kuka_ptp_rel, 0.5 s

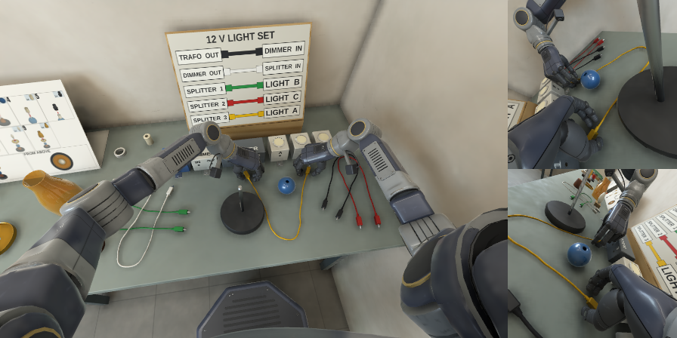R joints 55 42 -65 63 74 -76 -79, 501 -258 15, 0 0 -100, 30 95 0, 28, tips 16 25 124, 25 68 124, 6 68 125, -10 41 59, -22 40 54. L joints 7 54 -73 47 88 -60 -71, 512 -51 14, 0 0 -100, 10 100 0, 27, tips 16 -26 124, 24 -69 125, 6 -67 125, -10 -42 59, -22 -41 53. Torso joints 620. Base. Camera 104 -11 688, 54 -8 -84, -14 -99 0

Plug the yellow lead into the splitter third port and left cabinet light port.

R: PTP_REL {A1 0.16, A2 1.48, A3 0.69, A4 1.99, A5 0.44, A6 -1.96, A7 2.12}
R: GRIP(28.5)
R: SET_thumb({thumb_x -0.3, thumb_y 1.7, thumb_z 0.4})
R: SET_index({index_x -0.6, index_y -4.4, index_z 1.1})
R: SET_ring({ring_x 0.1, ring_y -0.2, ring_z 3.3})
R: SET_little({little_x 0.0, little_y -0.6, little_z 3.2})
L: PTP_REL {A1 1.00, A2 2.31, A3 -1.37, A4 2.03, A5 1.20, A6 -1.18, A7 2.22}
L: GRIP(28.8)
L: SET_thumb({thumb_x 0.0, thumb_y -1.0, thumb_z 0.3})
L: SET_index({index_x 0.2, index_y 3.8, index_z 0.8})
L: SET_ring({ring_x 0.1, ring_y -0.5, ring_z 2.0})
L: SET_little({little_x 0.0, little_y 0.6, little_z 3.0})
